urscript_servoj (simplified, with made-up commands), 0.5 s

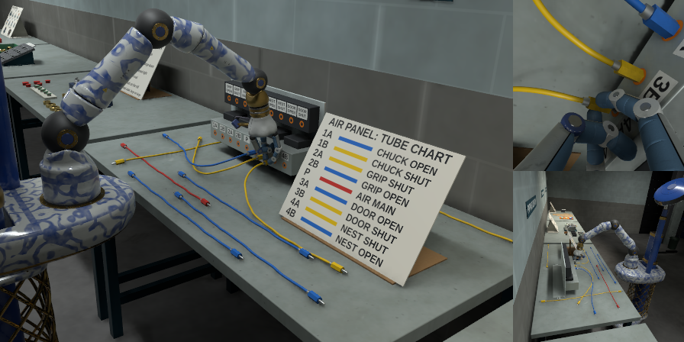R joints 12 38 6 87 -4 44 -2, 627 -80 78, 20 -2 -98, 98 -6 20, 17, tips 0 28 102, 10 -1 143, -11 1 143. Torso joints 522. Base. Camera -275 -1269 609, 55 76 -36, 81 -58 2
servoj([0.2097, 0.6571, 0.0976, 1.5162, -0.0758, 0.7679, -0.0308])
rq_move(225)
set_thumb([0.000, 0.028, 0.102])
set_index([0.010, -0.001, 0.143])
set_middle([-0.011, 0.001, 0.143])
set_torso([0.522])
set_base([0.000, 0.000, 0.0000])

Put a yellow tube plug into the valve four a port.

servoj([0.2411, 0.5948, 0.1216, 1.6659, -0.0673, 0.5368, -0.0718])
set_thumb([0.000, 0.027, 0.100])
set_index([-0.011, 0.000, 0.132])
set_middle([0.010, -0.001, 0.132])
set_base([0.000, 0.000, 0.0002])
